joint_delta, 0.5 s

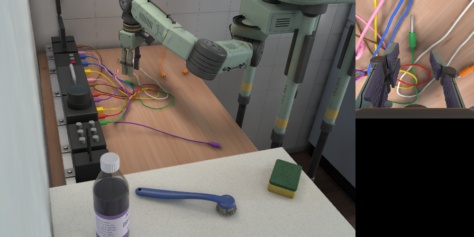R joints -46 103 73 116 -109 -99 -26, 626 -103 70, 0 0 -100, -74 -68 0, 47. Torso joints 577. Base. Camera 930 1130 714, -31 -77 -56, -94 33 7

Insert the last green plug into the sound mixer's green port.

R499480528511530517492484 B500500500
